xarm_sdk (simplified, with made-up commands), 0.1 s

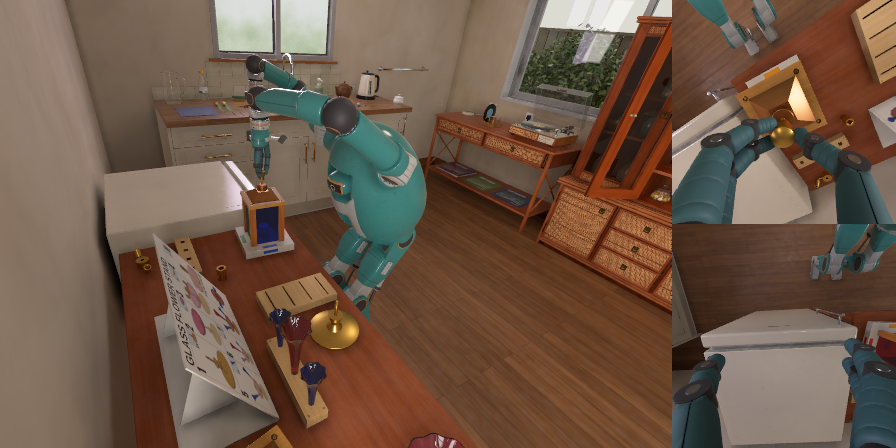R 324 -415 330, 0 0 -100, 0 100 0, 126, tips 0 -75 146, 12 74 147, -12 74 147. L 455 -8 286, 0 0 -100, 57 82 0, 17, tips 0 18 145, 12 -16 146, -12 -16 147. Base. Camera 818 1031 737, -47 -72 -51, -86 51 8
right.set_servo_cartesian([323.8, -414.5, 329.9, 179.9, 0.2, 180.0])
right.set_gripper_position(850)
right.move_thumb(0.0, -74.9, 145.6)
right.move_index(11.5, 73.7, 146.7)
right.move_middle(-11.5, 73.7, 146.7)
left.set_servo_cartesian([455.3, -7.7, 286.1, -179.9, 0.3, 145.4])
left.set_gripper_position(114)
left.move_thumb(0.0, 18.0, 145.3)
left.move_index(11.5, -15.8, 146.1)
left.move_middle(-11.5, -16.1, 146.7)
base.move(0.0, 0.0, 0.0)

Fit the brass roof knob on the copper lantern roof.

right.move_index(11.5, 73.6, 146.8)
right.move_middle(-11.5, 73.6, 146.8)
left.set_servo_cartesian([455.3, -7.8, 280.2, -179.6, 0.8, 145.4])
left.set_gripper_position(16)
left.move_thumb(0.0, 3.2, 139.4)
left.move_index(11.5, -6.6, 142.8)
left.move_middle(-11.5, -3.9, 142.4)
base.move(0.1, 0.0, 0.0)
